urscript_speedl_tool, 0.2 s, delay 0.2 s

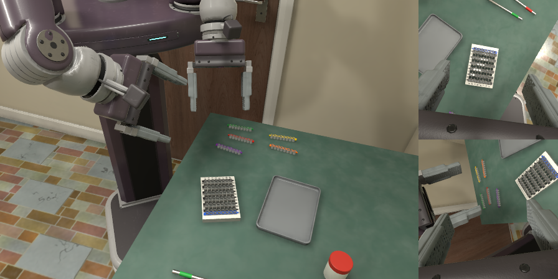R -68 322 462, 62 66 43, -27 69 -67, 94. L 23 363 536, 3 87 -50, -100 0 -5, 94. Camera 614, 0 65 76, 100 -1 0

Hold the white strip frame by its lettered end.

speedl(in_tool([-0.015, 0.030, 0.025, 0.00, 0.00, 0.00]), a=5) # right
rq_move(0) # right
speedl(in_tool([-0.021, 0.004, 0.037, 0.00, 0.00, 0.00]), a=5) # left
rq_move(0) # left
